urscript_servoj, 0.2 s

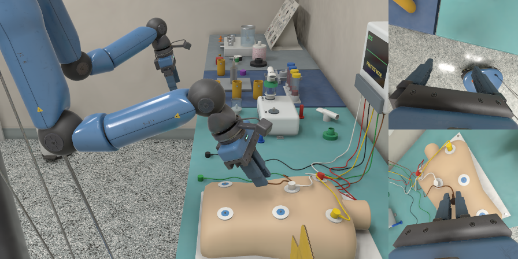R joints 20 4 108 4 -80 -158, 541 -365 154, 51 -11 -85, -59 -77 -25, 15. L joints 24 9 100 6 -96 141, 504 376 124, 24 -1 -97, -27 -96 -6, 94. Torso joints 818. Base. Camera 227 -1056 633, 21 88 -43, 97 -25 -3
servoj([0.3432, 0.0626, 1.8790, 0.0670, -1.3980, -2.7553]) # right
rq_move(214) # right
servoj([0.4129, 0.1527, 1.7538, 0.1047, -1.6828, 2.4678]) # left
rq_move(0) # left
set_torso([0.818])
set_base([0.000, 0.000, 0.0000])

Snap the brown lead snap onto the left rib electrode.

servoj([0.4276, 0.0934, 1.8019, 0.1149, -1.3474, -2.8134]) # right
rq_move(255) # right
set_base([0.000, 0.000, 0.0002])
